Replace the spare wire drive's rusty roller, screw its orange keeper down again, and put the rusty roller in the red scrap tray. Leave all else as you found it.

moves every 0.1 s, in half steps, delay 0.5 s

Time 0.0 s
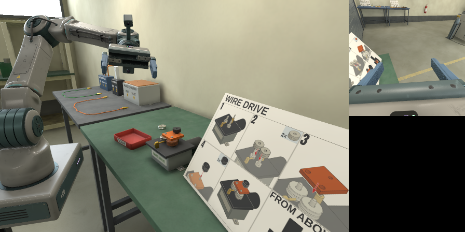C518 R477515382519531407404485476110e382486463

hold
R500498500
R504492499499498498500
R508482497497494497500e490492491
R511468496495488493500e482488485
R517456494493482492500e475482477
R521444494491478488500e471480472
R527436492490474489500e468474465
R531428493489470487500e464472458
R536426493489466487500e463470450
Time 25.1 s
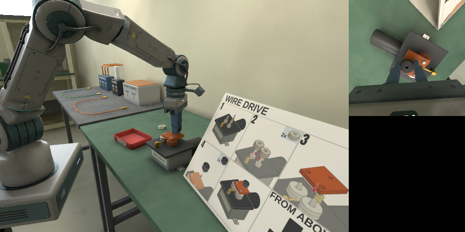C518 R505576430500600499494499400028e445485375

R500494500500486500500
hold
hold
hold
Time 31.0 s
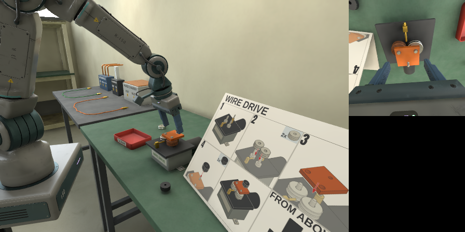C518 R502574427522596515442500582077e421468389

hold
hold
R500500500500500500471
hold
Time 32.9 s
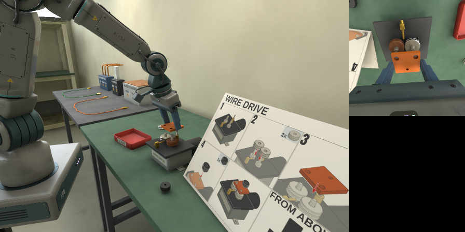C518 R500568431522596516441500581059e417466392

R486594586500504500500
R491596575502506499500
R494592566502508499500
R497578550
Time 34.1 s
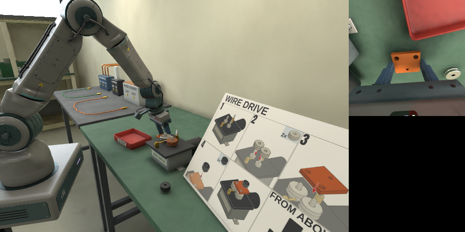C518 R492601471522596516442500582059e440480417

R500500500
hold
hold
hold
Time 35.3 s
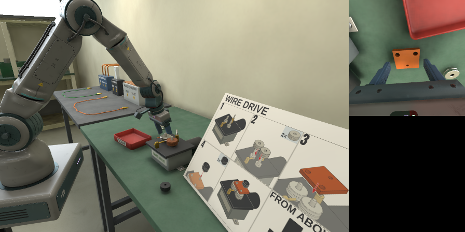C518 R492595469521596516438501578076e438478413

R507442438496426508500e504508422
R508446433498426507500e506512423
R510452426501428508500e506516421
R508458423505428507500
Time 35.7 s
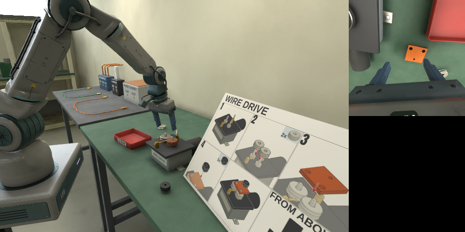C518 R494583460512598515414503551076e437476398

R509468420508428505500
R511478413512428504500
R513498412516434503500
R514514416516444503500
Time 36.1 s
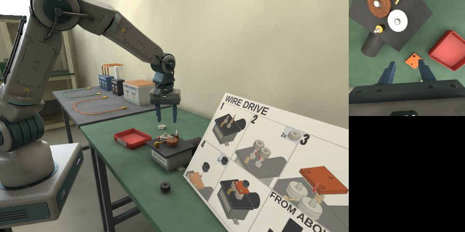C518 R496570445498599517400498497052e437477383

R513528436511464500500
R511528460506484500500
R505520483
hold
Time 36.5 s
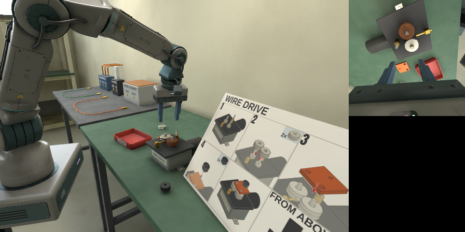C518 R498567430487597521410498456052e439483367

hold
hold
hold
R502514499
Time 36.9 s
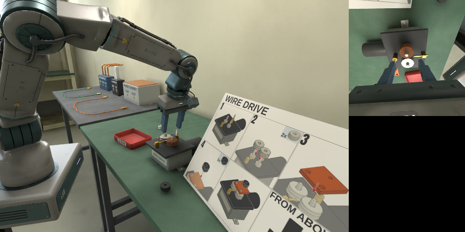C518 R500572420483596524419500442052e441489359

R502530499
R502544499
R500546500
R500540500
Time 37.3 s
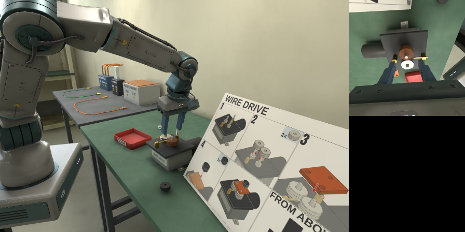C518 R500572421483596524419500442052e441489359

R500528500e512516491
R500516500
hold
hold
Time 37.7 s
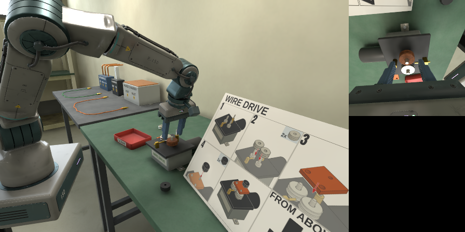C518 R500580420483596524419500442052e443492358

hold
hold
R500500500500500500477
hold
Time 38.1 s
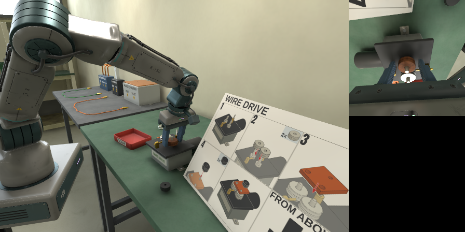C518 R500583420483596524419500442052e445494357

hold
hold
hold
hold
R500482500
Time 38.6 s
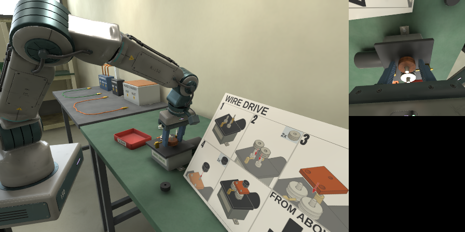C518 R500583420483596524419500442039e445494357

R500464500
R500452500
R496452501
R486454514498502501500
R468458529496510499500
R447466549489530500500
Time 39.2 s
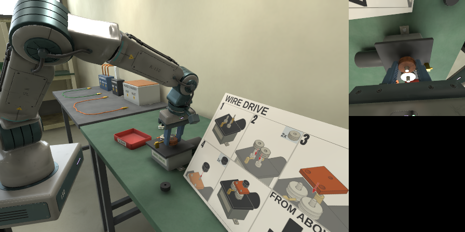C518 R500580420483596524418500442039e444493357

R435470562485550499500
R428482571484562497500
R426496571488568496500
R426510571492570495500
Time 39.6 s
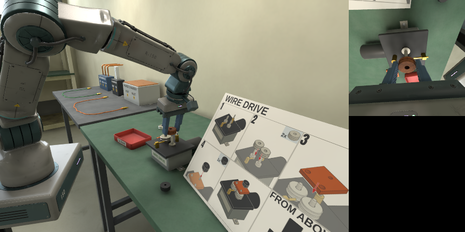C518 R496570424485596523416499446039e439487360

R426520571495572493500
R428532573500572494500
R430540572504572492500
R433546569508570493500
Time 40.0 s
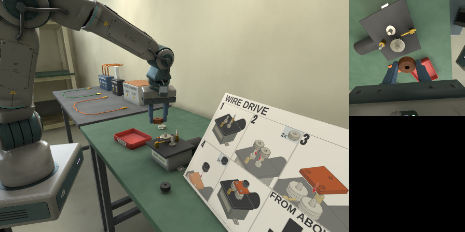C518 R484567436494598518402498481039e425473375

R437550567512568493500
R443552561515558495500
R452552556516548496500
R461548544512530498500
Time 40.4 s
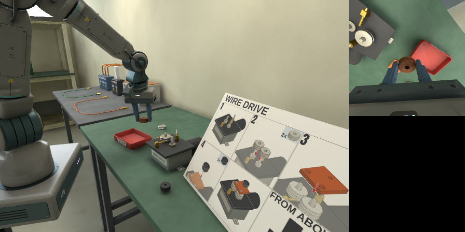C518 R468574453510598516407503536039e412465393

R471540532506514500500
R485524516
R494510506
hold
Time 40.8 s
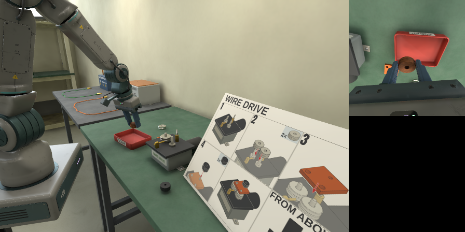C518 R458584463519596519425502566039e410464403

hold
hold
R500514500
R502530499
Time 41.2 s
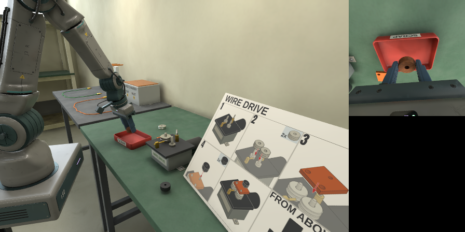C518 R454590468520596521429500570039e412465408

R502546499
R503548501502500499500
R500542500
R498530501
R497514499
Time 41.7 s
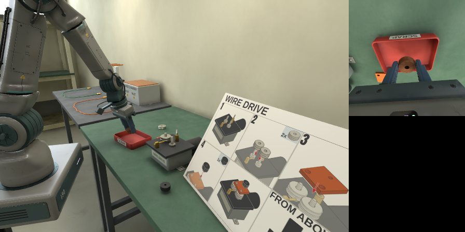C518 R454592468520596520429500570039e415466410

hold
hold
R502502499500500500511
hold
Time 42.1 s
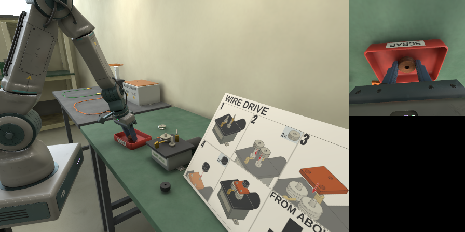C518 R454601468520596521429500570039e419469417

hold
hold
hold
hold
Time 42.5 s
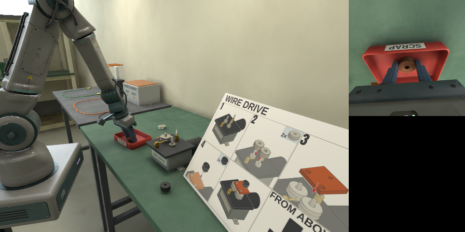C518 R454601468521596521429500570050e418469418

R500482500
R500464500
R504454505
R511454513500500500508
R529448534
R546440551
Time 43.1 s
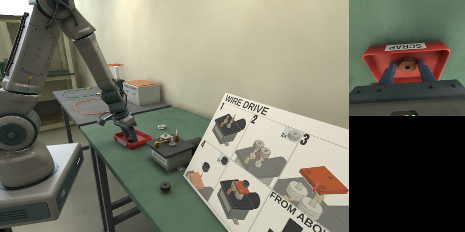C518 R454601468521596521429500570050e418469417

R562444571500498500500
R574454586e564528511
R581474594501498502500e583542530
R584496593e586552545
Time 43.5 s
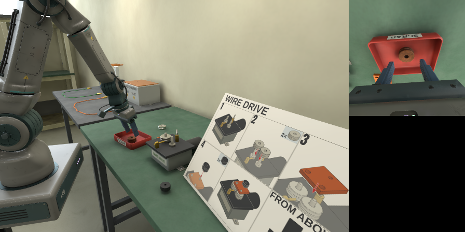C518 R457591471521595521429500570058e416467410

R576524587500498500500e580558558
R566542576e570562558
R547546553
R529538532
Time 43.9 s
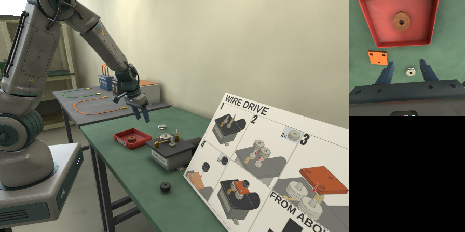C518 R471582487520596521428500570058e427472412

R511522513
hold
hold
R498498501
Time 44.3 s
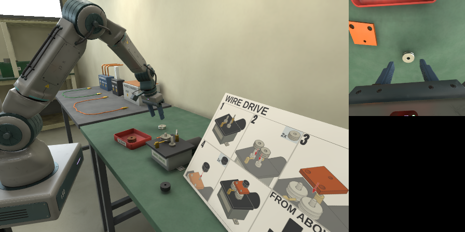C518 R484588502520596520428500569058e442483423

hold
R500500500
R500502500
R504514505
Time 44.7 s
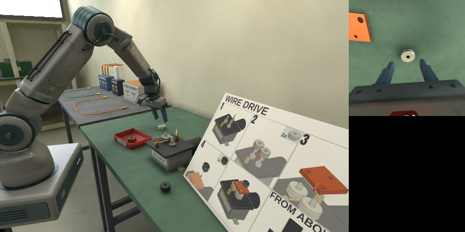C518 R486591503520596521428500569058e443485425

R506528511
R506542511
R505546507
R501540504
R501530502
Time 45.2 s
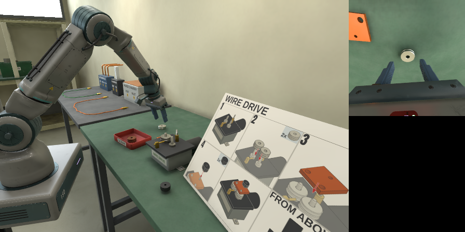C518 R486592504520596521428500569058e444486425

R500516500
hold
hold
hold
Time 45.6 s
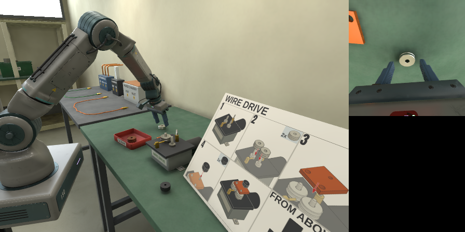C518 R487601506520596521428500569058e446490430

R500500500500500500471
hold
hold
hold
